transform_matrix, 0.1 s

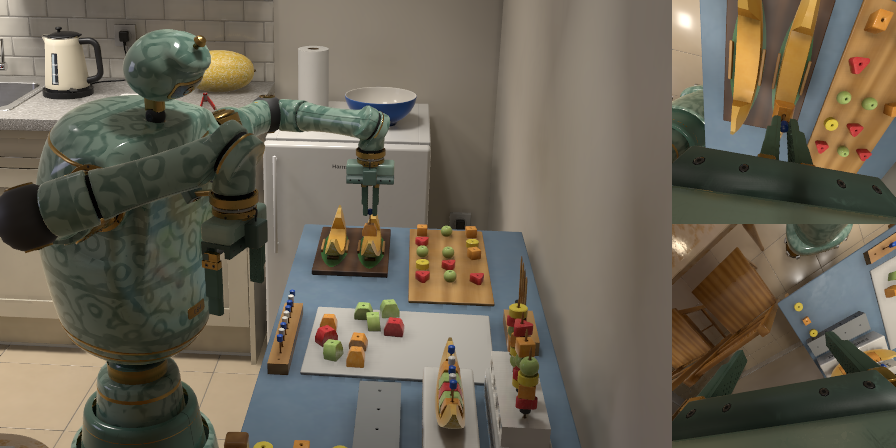R 454 -344 1130, 0 0 -100, 0 100 0, 110. L 317 520 938, 1 2 -100, 94 33 1, 11. Base. Camera 1086 -1415 1721, -38 85 -37, 91 41 1
right matrix: -1.000 -0.001 0.002 0.454 -0.001 1.000 -0.001 -0.344 -0.002 -0.001 -1.000 1.130; gripper: 0.110
left matrix: -0.333 0.943 0.006 0.317 0.943 0.333 0.016 0.520 0.013 0.011 -1.000 0.938; gripper: 0.011
base: 0.000 0.000 0.000

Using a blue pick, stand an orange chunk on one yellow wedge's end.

left matrix: -0.333 0.943 0.004 0.319 0.943 0.333 0.021 0.520 0.018 0.010 -1.000 0.938; gripper: 0.008
